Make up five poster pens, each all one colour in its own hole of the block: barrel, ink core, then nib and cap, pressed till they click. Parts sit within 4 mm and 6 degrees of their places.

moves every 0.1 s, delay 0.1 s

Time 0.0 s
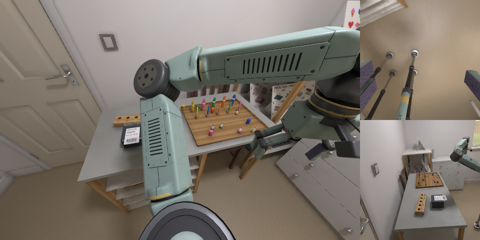C543 R565571288500600500599500486120e485538319

hold
B502498502
B507493507
B514487514
B522480521
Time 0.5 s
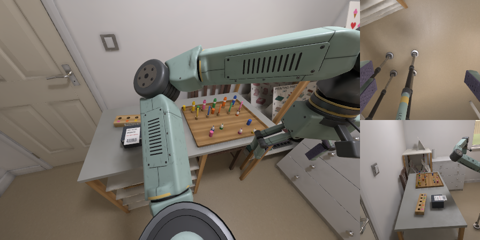C543 R565571288500600500599500486120e485538319

B528474527
B534470533
B539466538
B543462541
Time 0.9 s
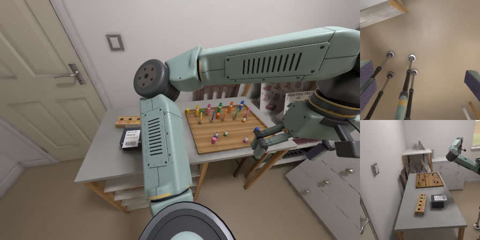C542 R565571288500600500599500486120e485538320

B543461542
B544461543
B544461544
B543463542
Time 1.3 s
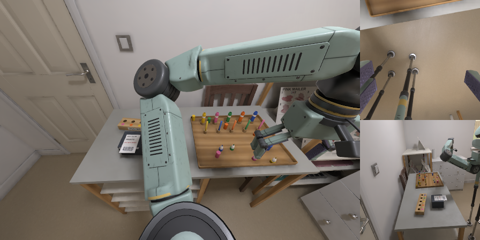C543 R565571287500600500599500486120e485538319

B540465539
B535468534
B530472530
B524479523
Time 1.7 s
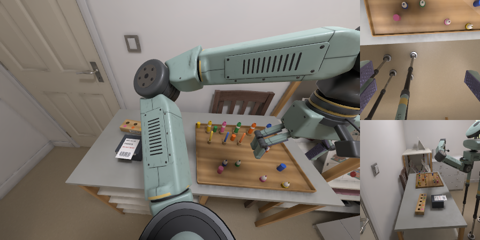C543 R565571287500600500599500486120e485538319

B517485516
B510491510
hold
hold
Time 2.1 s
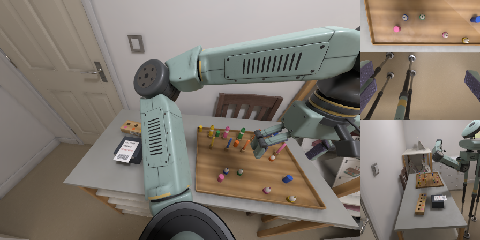C543 R565571287500600500599500486120e485538319

hold
hold
hold
hold
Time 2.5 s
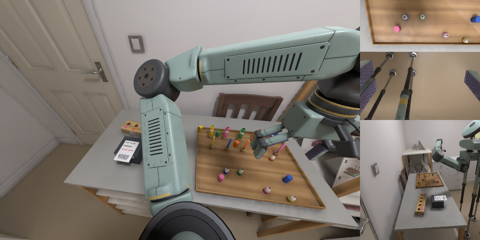C543 R565571287500600500599500486120e485538319

R500505510500492500460
R500511521500484500460
R500516531500481500460
R501519537500481500460
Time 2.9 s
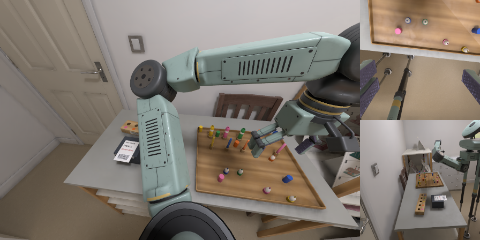C543 R565575295500600500600500505107e482539319

R501520539500481500460
R501520540500481500460
R501520539501482499460
R501520540501481500460
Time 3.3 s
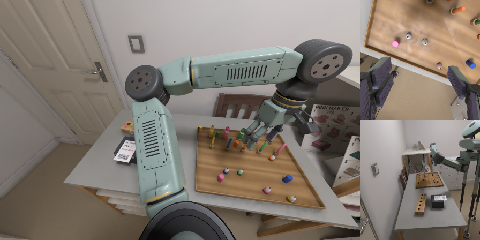C543 R566584312500600499595500532071e478542320

R501520540501481500463
R500520540501481500500
R500520540501481499500
R501521540500481499500
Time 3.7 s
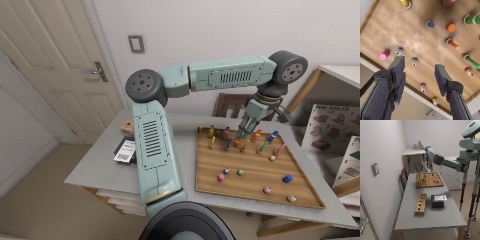C543 R566592329500600500582500557035e477545321

R501521540500481500500
R501520539501481500500
R501521540501481500500
R501522539501481500500
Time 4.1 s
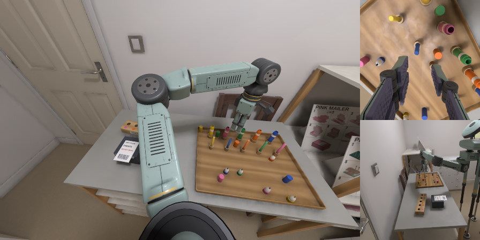C543 R566602346500600499563501578034e480549323

R501523538501481500500
R501524534501482500500
R501522526501482499500
R502518516501482499500
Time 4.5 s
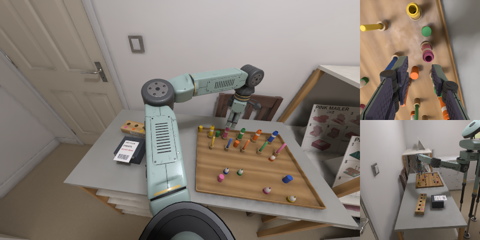C543 R567612361500600499539501592034e483554326

R501510507501489500500
hold
R500500500
hold
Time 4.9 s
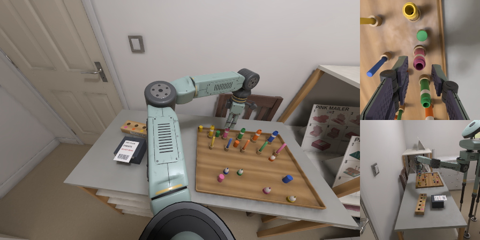C543 R567614363500600500529500596034e484555326

R501501500
R501508499
R501517498
R501522499
R500523500500500500494
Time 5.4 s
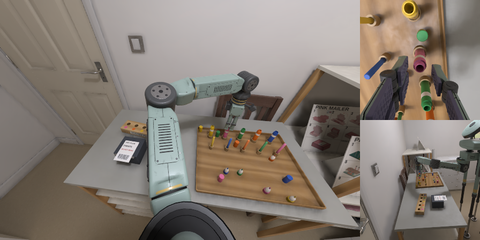C543 R567619362500600500530500595034e484557327

R500520499
R500515499
R500508500
hold
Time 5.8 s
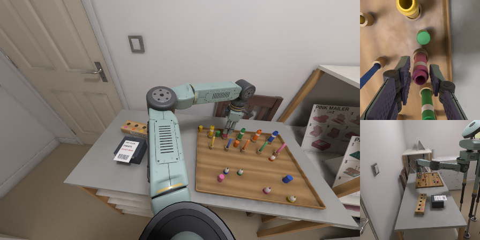C543 R567627362500600500530500595028e484560328

R500500500
R500500500500500500489
hold
hold
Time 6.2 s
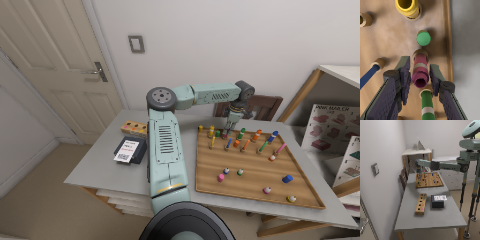C543 R567627362500600500530500595024e484560328

hold
R500500500500500500494
hold
hold
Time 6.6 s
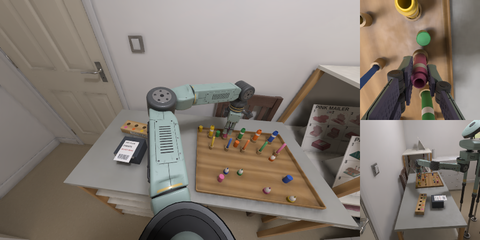C543 R567627362500600500530500595020e484560328

hold
R500487500
R499472500
R495458501
R489453502
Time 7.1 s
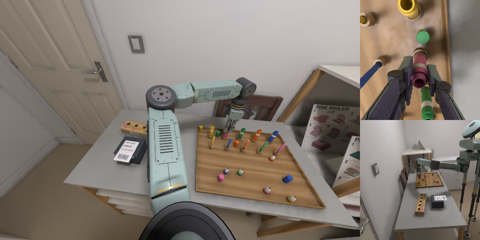C543 R567619362500600500530500595020e483556327

R478455503
R467461504
R457473506
R452485508e466491484
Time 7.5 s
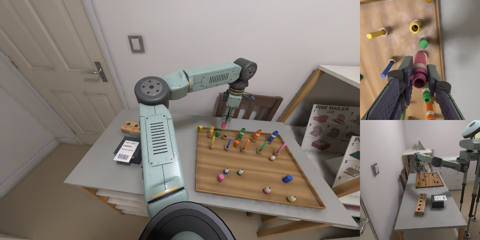C543 R556601364500600501530499595020e474548321

R449495508
R447500508
R447503508
R447504508
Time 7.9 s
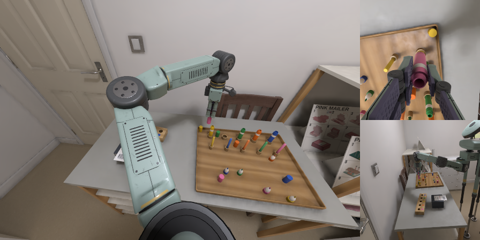C543 R534599367500600500530500595020e459548314

R447504508
R447504507
R447504507
R447504508
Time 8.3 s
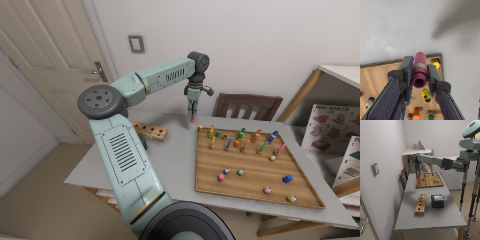C543 R511601371500600500530500595020e446551307

R447504508
R448504508500499500500
R448504508
R447504508
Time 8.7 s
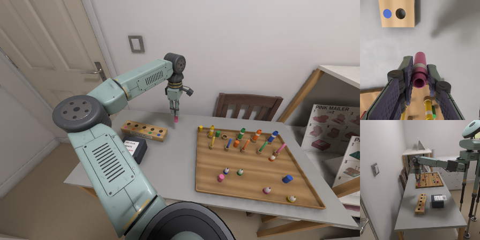C543 R489602374500600500529500596020e437554300

R447504507
R447503507
R447503508
R448504508
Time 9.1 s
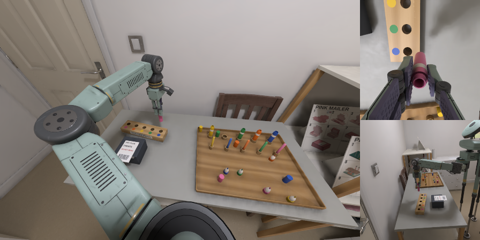C543 R466604378501600500529500596020e432557294

R448504508
R447504508
R447504507
R448505507
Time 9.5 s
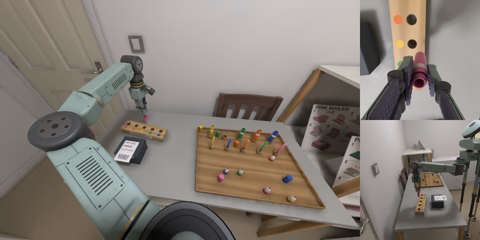C543 R443606381501600500529500596020e430559293

R448506508
R451507508
R461509506
R474509504
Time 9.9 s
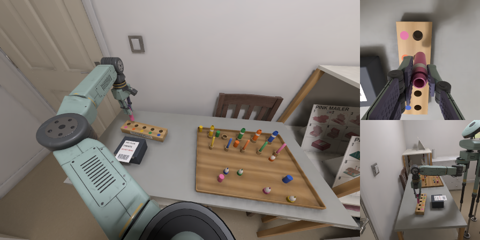C543 R422608384501600500529500596020e432562296

R487506503
R496502501
hold
hold
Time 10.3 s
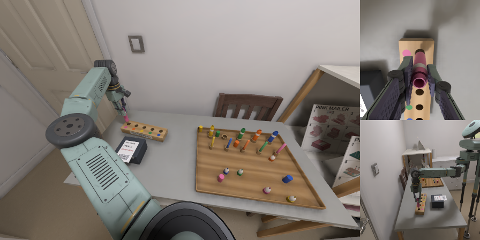C543 R416611385500600500529500596020e432563297

R502511500
R503522500499500501500
R502523500
R501517500
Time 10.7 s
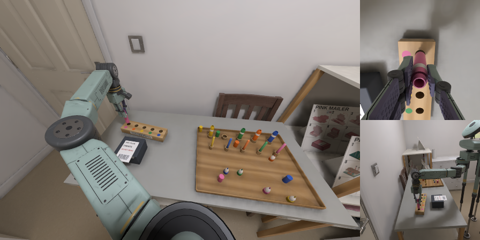C543 R417616385499600499529501596020e431566297

R500519500
R500522500
R500518500
R500509500
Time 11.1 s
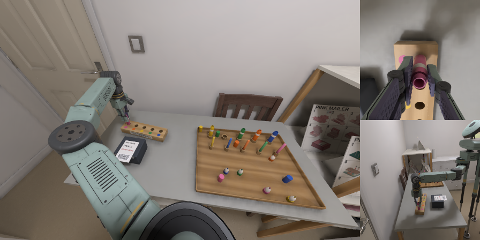C543 R417625385499600499529501596020e430570296

R500503500
hold
hold
hold
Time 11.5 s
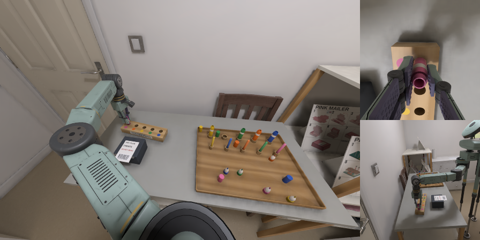C543 R417626385499600499529501596020e430570296

R500500500500500500514
hold
hold
hold
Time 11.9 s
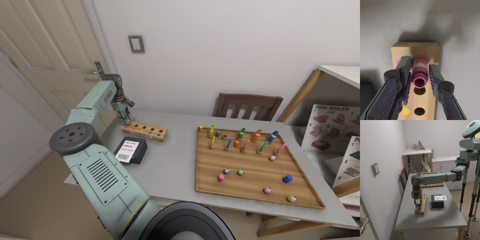C543 R417626385499600499529501596034e430570296

hold
hold
hold
hold
R500486500
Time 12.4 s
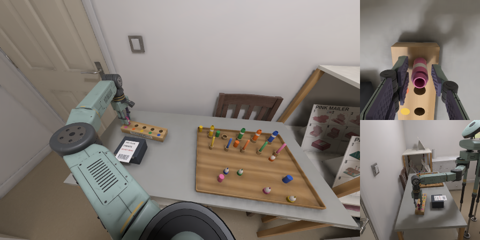C543 R417626385499600499529501596034e430570296

R501472499
R506458499
R513455498
R528462497
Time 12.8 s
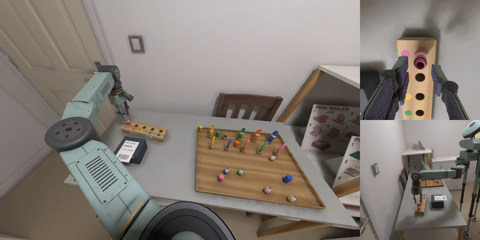C543 R420611385499600499529501596034e431563296

R543475494
R550488493
R552494493500500499500
R554500492
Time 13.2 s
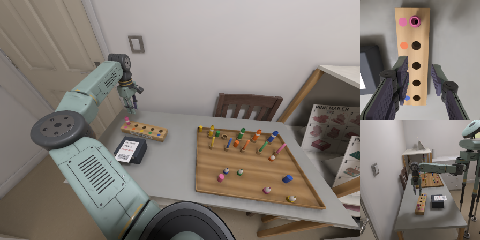C543 R440604382499600500529501596034e431558294

R555502492
R555502492
R555502493
R555502493
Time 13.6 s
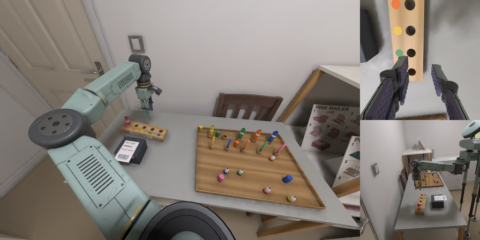C543 R463604378499600500529501596034e432556295

R554502493
R554502492
R554502492
R555502492
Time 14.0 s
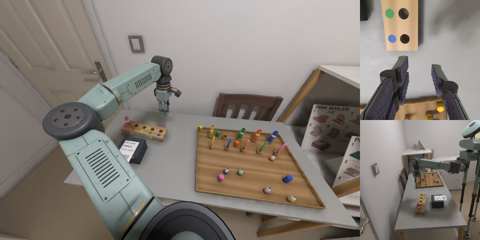C543 R486605375499600500529501596034e437555300

R554502493
R553502493
R555502492
R554502492
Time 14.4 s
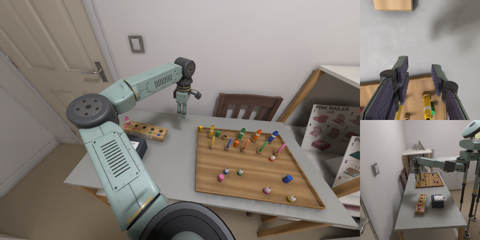C543 R509606371499600499529501596034e446554308

R555502493
R554502493
R554502493
R555502492
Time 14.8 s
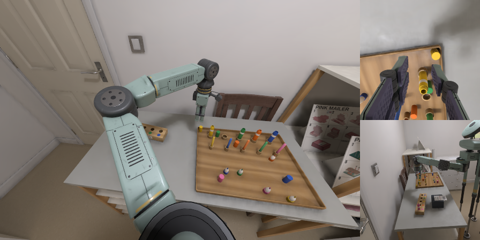C543 R533607368499600499529501596034e460553317

R553502492
R554502492
R553502493
R554502493
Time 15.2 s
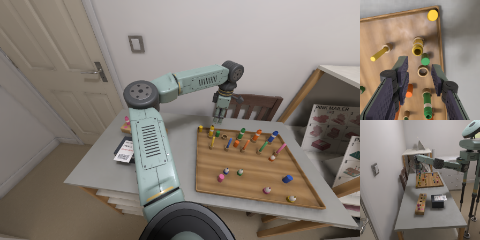C543 R556608365499600499529501596034e476553324

R555501492
R555502492
R553502493
R554502492501500499500
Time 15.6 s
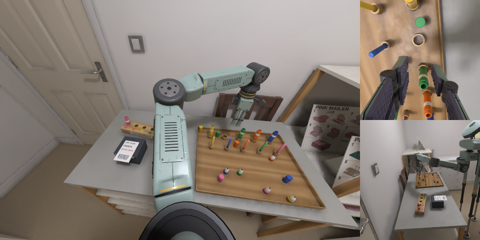C543 R579609361499600499529501596034e496553327

R555503492
R554506493
R552508493
R540511494
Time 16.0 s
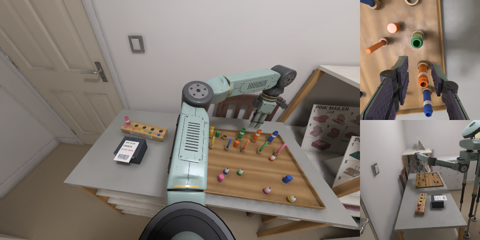C543 R602611358500600499529501596034e518556327

R525512497
R512508499
R504503500
hold
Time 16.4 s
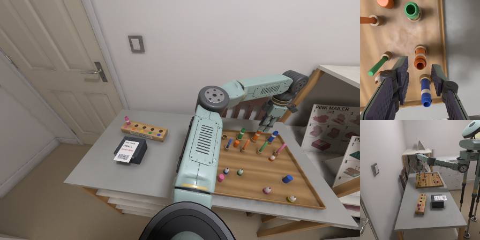C543 R609614357500600500529500596034e524559326

hold
R500509500
R500517500
R500523500
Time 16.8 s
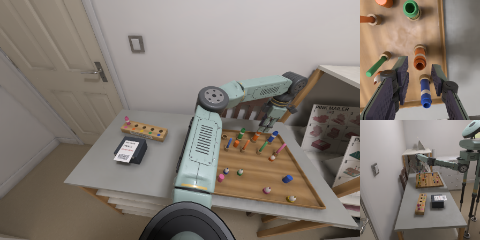C543 R609618357500600500529500596034e524560326

R500524500500500500494
R500520500
R500516500
R500508499
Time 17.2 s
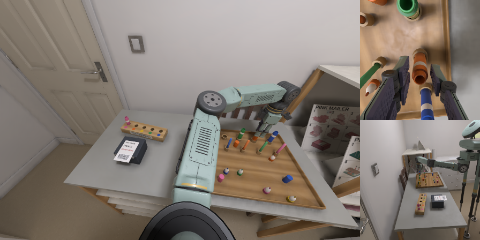C543 R609626357500600500529500596028e524564327

hold
R500499500
R500500500500500500489
R500500500
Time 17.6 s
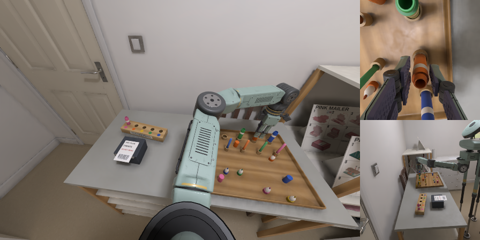C543 R609627356500600500529500596025e524564327

hold
hold
hold
R500500500500501500495
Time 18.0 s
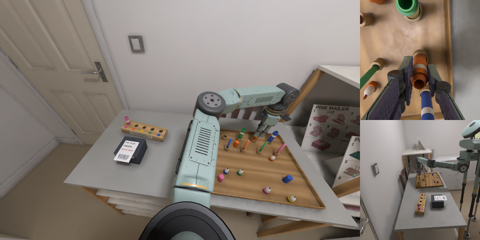C543 R609627356500600500529500596020e524564327

hold
R500500500500500500500
hold
hold
R500486500
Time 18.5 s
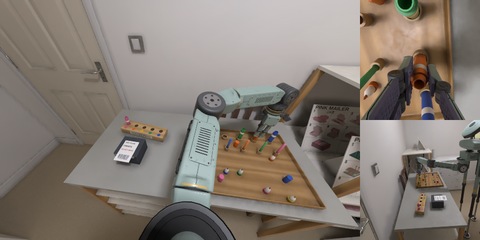C543 R609627356500600500529500596020e524564327

R499471500
R495456501
R488451502
R477452503
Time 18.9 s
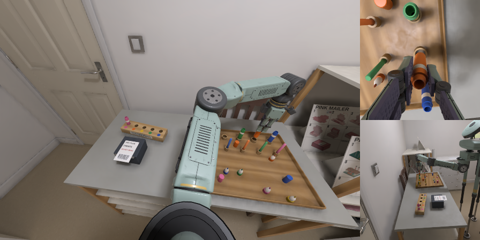C543 R607611357500600500529500596020e522557326

R466460504
R457471506
R450481507e456485499
R446491507
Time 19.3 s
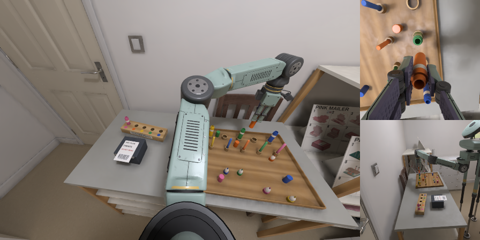C543 R590598359500600501529499596020e506549326

R445497507
R445500507
R445500507
R445500507
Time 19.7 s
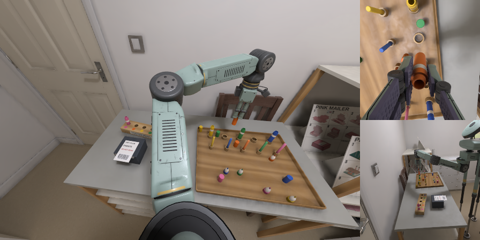C543 R566597362501600500529499596020e485547324

R446501507
R446501507
R446500508
R445500508
